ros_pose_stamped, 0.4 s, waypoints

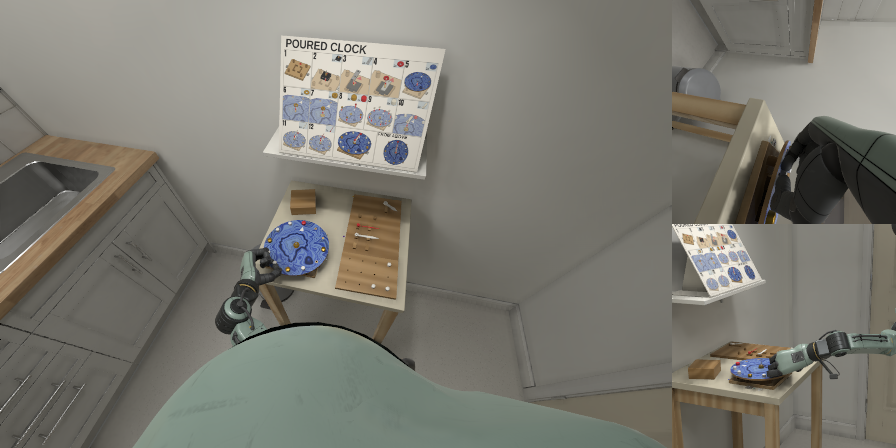R 571 44 49, 39 -76 -52, 90 44 4, 1, tips 22 40 129, 25 67 131, 8 53 82, -13 49 72. Base. Head -17 53. Camera 101 -22 822, 58 -18 -80, -30 -96 0
pose: {position: {x: 0.5715, y: 0.0439, z: 0.0492}, orientation: {x: 0.469, y: 0.734, z: -0.246, w: 0.425}}
gripper: {position: 0.0007}
thumb: {thumb_x: 0.0223, thumb_y: 0.0402, thumb_z: 0.1286}
index: {index_x: 0.0246, index_y: 0.0673, index_z: 0.1308}
middle: {middle_x: 0.0083, middle_y: 0.0525, middle_z: 0.0821}
ring: {ring_x: -0.0135, ring_y: 0.0494, ring_z: 0.0725}
base: {forward: 0.0000, left: 0.0000, turn_left: 0.000}
head: {pan: -0.300, tilt: 0.920}

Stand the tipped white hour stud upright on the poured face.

pose: {position: {x: 0.5715, y: 0.0438, z: 0.0482}, orientation: {x: 0.469, y: 0.734, z: -0.247, w: 0.425}}
gripper: {position: 0.0114}
thumb: {thumb_x: 0.0223, thumb_y: 0.0340, thumb_z: 0.1286}
index: {index_x: 0.0226, index_y: 0.0770, index_z: 0.1306}
middle: {middle_x: 0.0083, middle_y: 0.0526, middle_z: 0.0852}
ring: {ring_x: -0.0135, ring_y: 0.0485, ring_z: 0.0755}
head: {pan: -0.298, tilt: 0.920}
